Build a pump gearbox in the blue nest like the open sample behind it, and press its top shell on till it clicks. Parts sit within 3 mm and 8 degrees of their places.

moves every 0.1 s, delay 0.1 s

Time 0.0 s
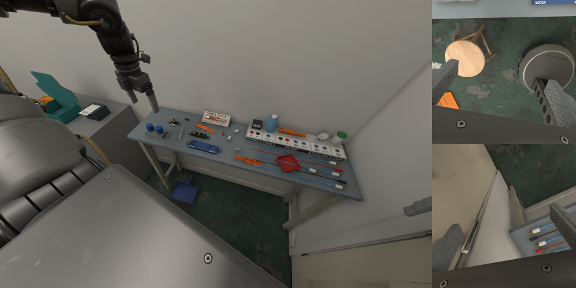C549 R629591266500600500415500552110e578482262 L431578364500600500585500448110e391494319 E532549

hold
B500500502
B501500508
B501500516
B502500525
L498500500 B502500532
R499499501 B503500540
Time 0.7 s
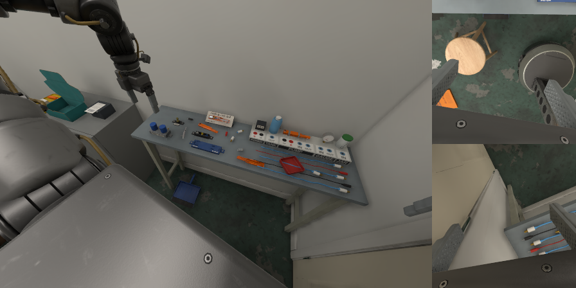C549 R629591266500600500415500552110e578482262 L431578364500600500585500448110e390494319 E532549

R499500501 B504500548
B505500555
R499500501 L499501500 B505500561
B505500566
B505500571
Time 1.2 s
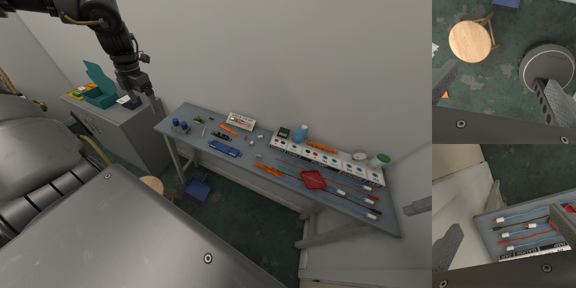C549 R629591266500600500415500552110e578482262 L431578364500600500585500448110e390494319 E532549

B506500576
R500500500 B506501580
L500499499 B506501584
B506501585
B507501587
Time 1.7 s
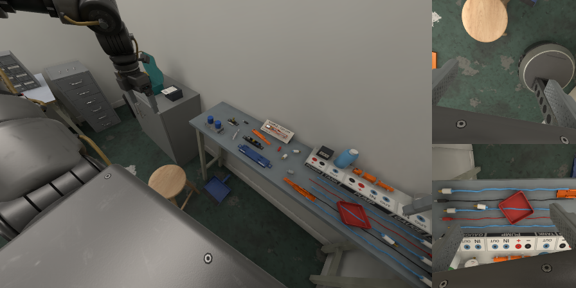C549 R629591267500600500415500552110e578482262 L431578364500600500585500448110e390495318 E532549

B507501589
B507501589
L499500500 B507501588
B507501586
B507501584
